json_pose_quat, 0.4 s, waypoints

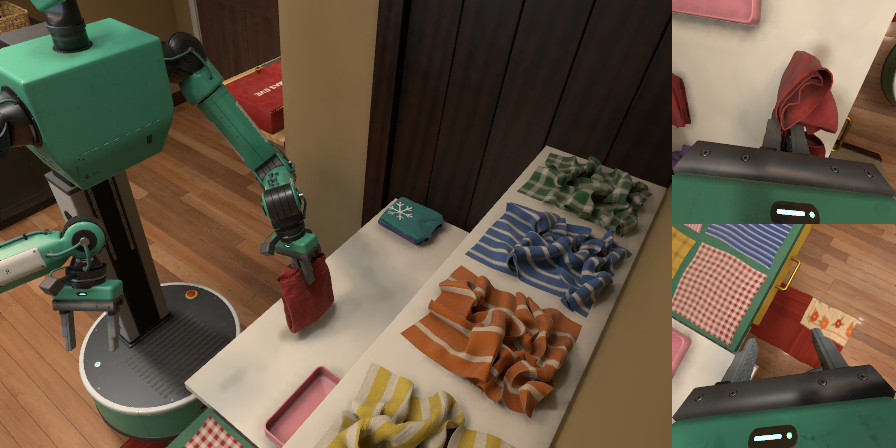R 466 -327 1015, 31 -39 -87, -79 -61 0, 70. L 619 117 933, 34 0 -94, -94 1 -34, 8. Base. Camera 1158 -493 1812, -45 60 -66, 79 62 3
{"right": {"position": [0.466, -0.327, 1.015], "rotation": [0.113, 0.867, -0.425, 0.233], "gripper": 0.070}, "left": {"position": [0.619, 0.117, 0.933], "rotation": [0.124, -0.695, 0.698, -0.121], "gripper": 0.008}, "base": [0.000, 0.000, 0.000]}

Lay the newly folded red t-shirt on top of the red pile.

{"left": {"position": [0.629, 0.117, 0.956], "rotation": [0.073, -0.701, 0.706, -0.069], "gripper": 0.006}}
